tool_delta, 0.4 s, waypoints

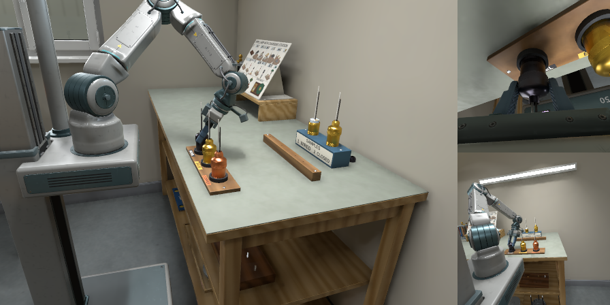R -86 361 993, -50 86 9, -15 1 -99, 47. Base. Camera 432, 1 39 92, 100 -2 0

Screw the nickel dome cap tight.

R499500499444500405514 B500500500
